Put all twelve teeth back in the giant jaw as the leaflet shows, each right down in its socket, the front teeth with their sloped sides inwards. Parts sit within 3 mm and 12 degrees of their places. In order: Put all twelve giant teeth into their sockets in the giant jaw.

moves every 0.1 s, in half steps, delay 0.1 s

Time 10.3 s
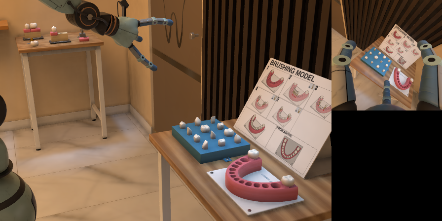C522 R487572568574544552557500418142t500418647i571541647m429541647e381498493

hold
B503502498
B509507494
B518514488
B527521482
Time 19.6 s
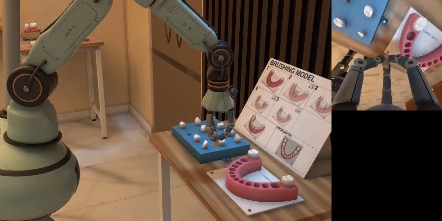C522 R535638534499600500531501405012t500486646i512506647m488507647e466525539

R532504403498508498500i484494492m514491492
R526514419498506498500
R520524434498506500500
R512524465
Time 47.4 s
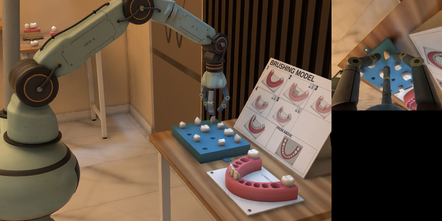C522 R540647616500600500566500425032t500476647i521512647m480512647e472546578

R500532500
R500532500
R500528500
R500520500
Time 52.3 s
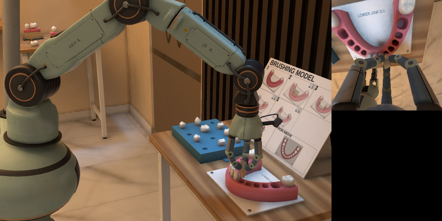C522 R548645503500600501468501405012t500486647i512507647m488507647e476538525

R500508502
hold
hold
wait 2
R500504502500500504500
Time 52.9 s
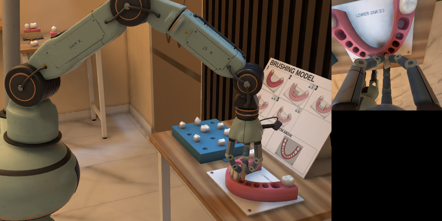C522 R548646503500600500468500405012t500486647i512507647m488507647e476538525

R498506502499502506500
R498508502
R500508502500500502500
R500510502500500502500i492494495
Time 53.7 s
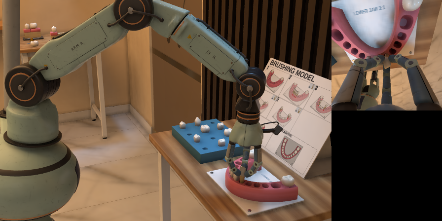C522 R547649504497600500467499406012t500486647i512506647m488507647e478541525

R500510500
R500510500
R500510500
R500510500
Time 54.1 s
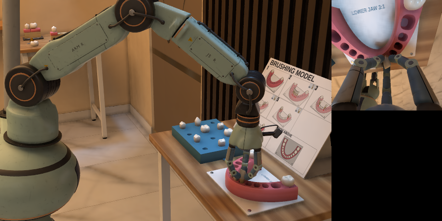C522 R547651504497600500467499406012t500486647i512506647m488507647e479542525

R500512500
R500512500
R500508500t499509495i491495495m511493494
R502504500t499510495i490494494m513492493
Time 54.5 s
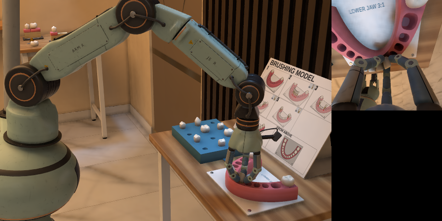C522 R547654504497600500467499406012t500486647i511507647m487507647e479543525

Rt499511494i488493493m514491492
Rt499511494i488492493
Rt499511494
Rt500506497i494496497m508495496
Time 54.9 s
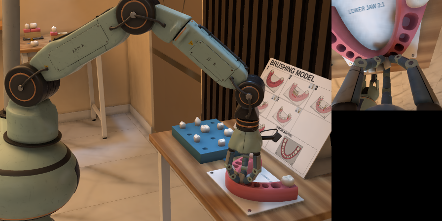C522 R547654504497600500467499406011t500487646i511507646m487507647e480543524

R502500500t500500501i500500501m501500500
R502492500t500498500i502501500m498501500
R502482500t500496500i504502500m497502500
R500468500502502496500t500489499i509505499m491505499
R498456502505504489500t500489500i510505499m491505499
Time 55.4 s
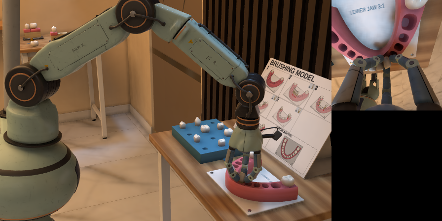C522 R547651504497600500467499406018t500483646i514509647m485509647e478541525

R499454512508504481500t500493500i507503500m494503499
R499464524511502473500m498501500
R502474536512504467500
R502482547510506465500
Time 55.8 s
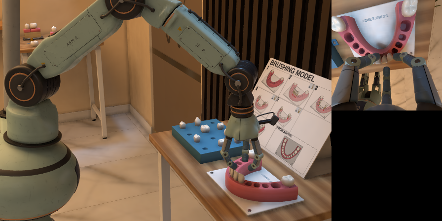C522 R548642508514599507465511407035t500474646i522512646m478513646e470530526

R503490555504506464500
R505496561498506464500
R506498567492506465500
R508498569486506468500
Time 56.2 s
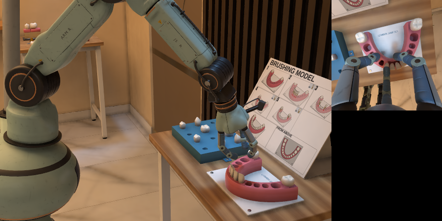C522 R550640520541591507466522409035t500474646i522512647m478513647e463522533

R508500569481506474500
R506502567474508479500
R508502567470508480500
R508500567468508484500
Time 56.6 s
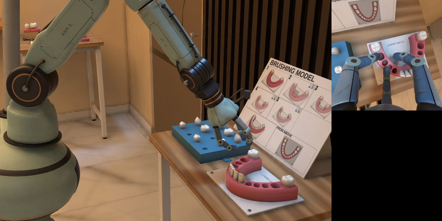C522 R551640533555583493465515408035t500474646i522512647m478513647e462521542

R506502565467510490500
R506502563466512494500
R509500561466514496500
R509502561466516498500
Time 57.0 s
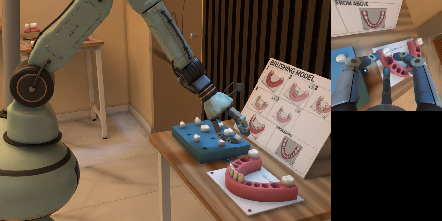C522 R553640548560572466458493410035t500474646i522512647m478513647e465526559

R509502561470520500500
R511502562473524503500
R511502558477526505500
R511506556481530508500
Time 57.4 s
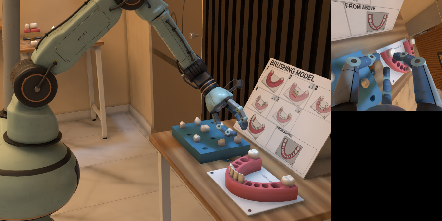C522 R555640561552563442445473421035t500474646i522512647m478513647e470539573

R510510552487532510500
R507516543495528511500
R505518529499522510500
R503516512499514506500
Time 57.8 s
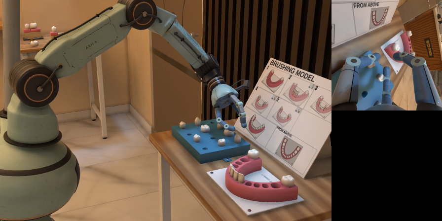C522 R556642570534561429433463436035t500474646i522512647m478513647e475551580

R502512502500506502500
R502506500500502500500
hold
hold
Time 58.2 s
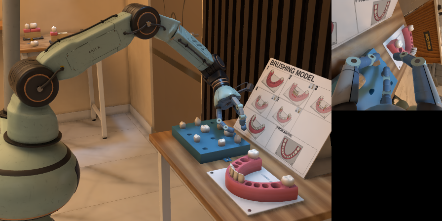C522 R556645572527562426430461441035t500474646i522512647m478513647e477557582

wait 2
R500508500
R500516500
R500524500
R500528500
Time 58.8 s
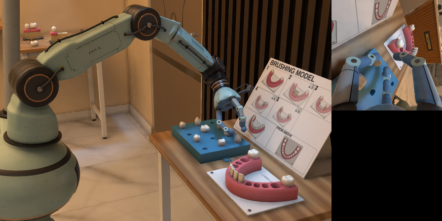C522 R556647572527562426430461441035t500474646i522512647m478513647e477560582

R500528500
R500524500
R500518500
R500512500
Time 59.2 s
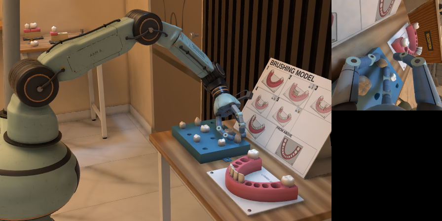C522 R556653572527562426430461441035t500474646i522512647m478513647e478563583

R500506500
hold
hold
R500502500t500505500i495497500m505497500
Rt500511500i490494500m511494500
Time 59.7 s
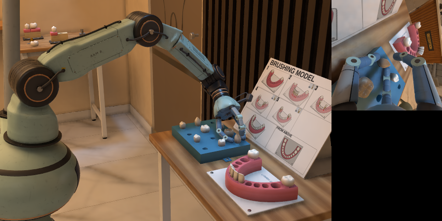C522 R556654572527562426430461441035t500474646i522512647m478513647e479564583

R500502500t500511500i489494500
Rt500502500i497499499m503498499
Rt500503497i495498496m507495495
R500500500t500507495i492496494m511491492
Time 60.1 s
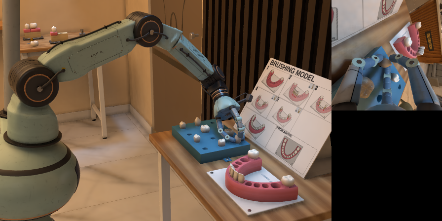C522 R556655572528562426430461441020t500481647i513508646m484510648e479564583

Rt500510495i491495494m512491492
Rt500508496i495497497m508493495
R500498500t500506497i498499499m506494496
R500486500
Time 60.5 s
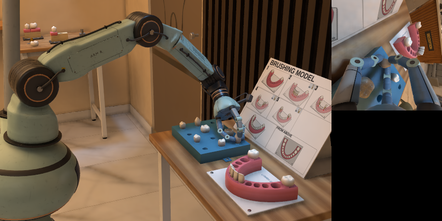C522 R556655572528562426430461441016t500481646i511506643m485510646e479564583

R500470500t500506498
R500452500500498500500m506493496
R499440494500494500500
R496432467500486500500
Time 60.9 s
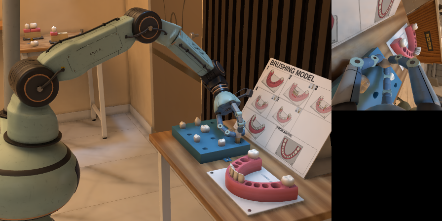C522 R556647572529562427430461440017t500481646i511506644m485509646e476556582

R494434437498478500500
R493454410500474500500
R491480394500472500500
R491496390500472502500i499498499m505492496
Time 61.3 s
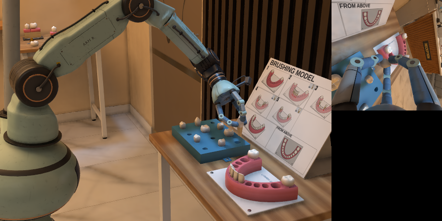C522 R556635557541561433441461429017t500481646i511506644m485509646e470537570

R491500392500472502500
R489500388500472500500t500508497i497498499m507492496
R489500390500472500500t500507497i499499500m506493497
R491500392500474500500
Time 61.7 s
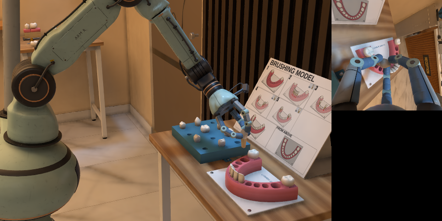C522 R554635532554561443458460418017t500481646i511506644m484509646e467527555

R493500394500474500500m506492496
R492500400500474500500
R493504410500476500500
R495516427500480500500
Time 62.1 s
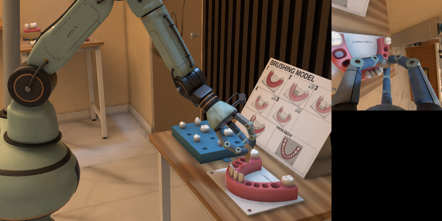C522 R552635510564562455475461411017t500481646i511506644m484509646e465523541

R495528445500482500500
R497530471
R501526492
R502516500
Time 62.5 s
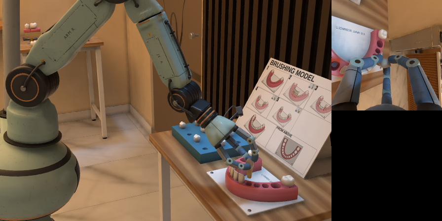C522 R551641500568562461484461409017t500481646i511506644m484509646e468526535

hold
R500502500
hold
Ri499501500
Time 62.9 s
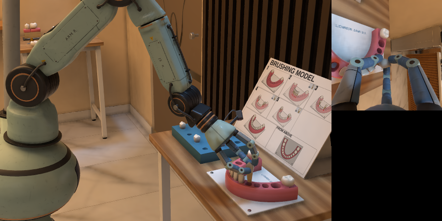C522 R551643500569562461484461409017t500481646i511506644m484509646e468527535

hold
hold
R500500500500498500500
R498502500
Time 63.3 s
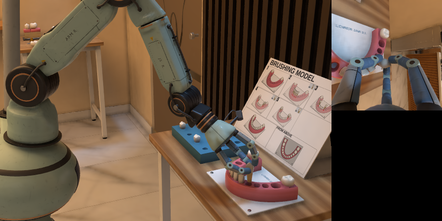C522 R551643500569562461484461409017t500481646i511506644m484509646e468527535

R498506502498500502500
R498508502t500508496i499499499m506491496
R500510502
R500510500m507491495
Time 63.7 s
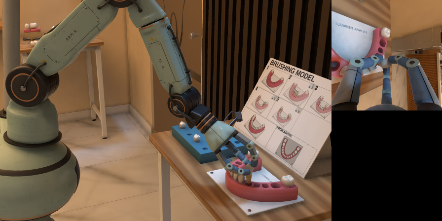C522 R551644501568562461485460410017t500482646i511506644m484509646e469528535

R500510500
R500510500m508491495
R500512500
R500512500
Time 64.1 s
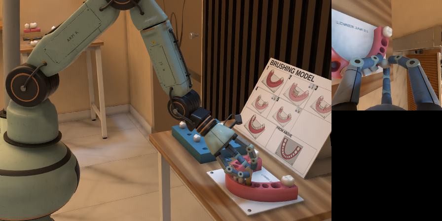C522 R551646501568562461485460410017t500482645i510506644m483509646e470529535

R500510500
R500510500
R500510500
R500510500
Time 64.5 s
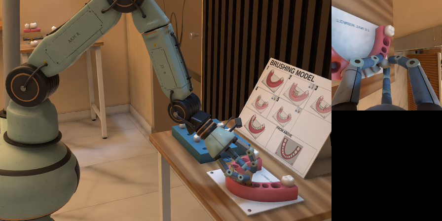C522 R551648501568562461485460410017t500482645i510506644m483509646e472531535

R500510500
R500512500
R500512500
R500510500
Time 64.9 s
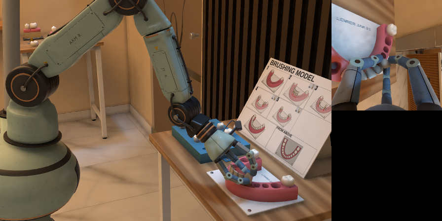C522 R551651500568562461485460410017t500482645i510506644m484509646e474533534

R500508500
hold
hold
Rt500506497m507493496
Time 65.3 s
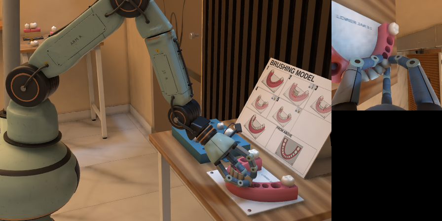C522 R551652500568562461485460410017t500482645i511506644m484509646e474534534

R500496500t500502499m502497499
R500484500t500499500i501501500m499500500
R500470504500498500500t500497500i503502500m497501500
R496452518500494500500t500496500i504503500m496502500
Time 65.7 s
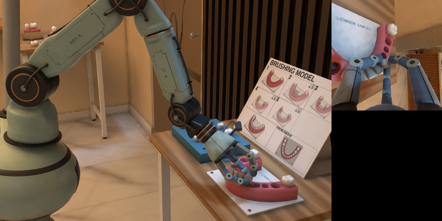C522 R551649501569562461486460410020t500480646i511507644m482510646e472531535

R491442539500488500500
R484456569502482502500i505503501
R477480594502478502500t500499501i506503502
R475496604500476500500t500498501i506503502m499501500
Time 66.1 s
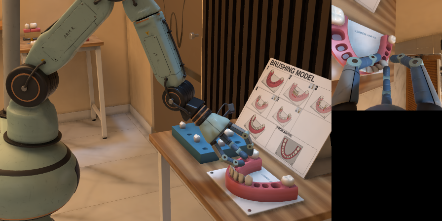C522 R548640515572562471497460408029t500477646i517510644m479512646e464523540

R475498606500476500500
R475500604502476502500i503501501
R475500606502476502500i502501501
R475502604502478500500
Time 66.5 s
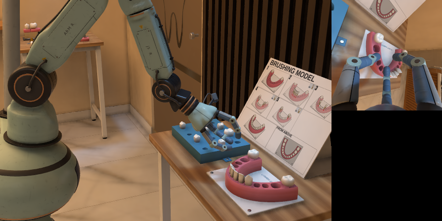C522 R542640539576563484514460409033t500475646i521512646m479512646e460520548

R475500606502476500500
R475500606500476500500
R475500604500476502500
R475502604502476502500
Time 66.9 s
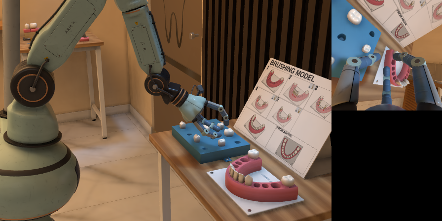C522 R537640563577563497530460413034t500475647i522512646m479512646e457519556

R478500602502476500500
R477500604502476500500
R475500608502476502500
R475502604500476502500
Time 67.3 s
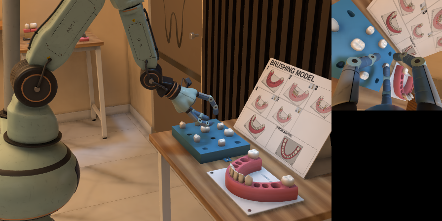C522 R532640583577564510543461419034t500475647i522512646m479512646e455519562

R478502602500476500500
R478506596502476500500
R480512582502480502500
R490518553502486502500
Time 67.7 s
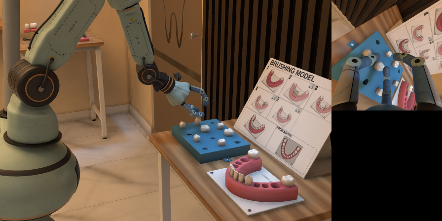C522 R527641605573564522556461427034t500475647i522512646m479512646e453520570

R495522524500492500500
R499514508500496500500
R500506502
hold
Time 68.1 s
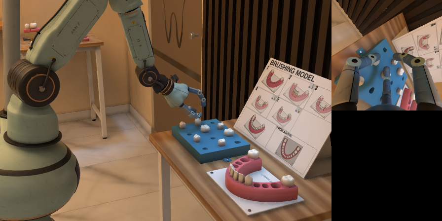C522 R526645611572565526560461430034t500475647i522512646m479512646e455523574

hold
hold
R500506498
R498516498
R500524498
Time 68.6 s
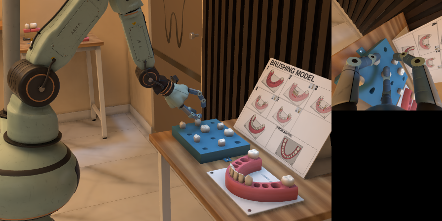C522 R526646610572565526560462430034t500475647i522512646m479512646e456525574

R500530500
R500530500
R500526500
R500520500
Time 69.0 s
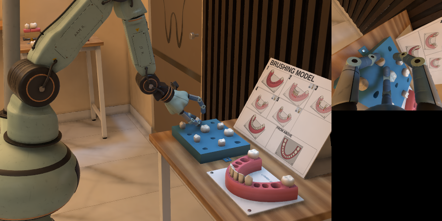C522 R526652610572565526560462430034t500475647i522512646m479512646e459528576

R500512500
R500506500
hold
hold
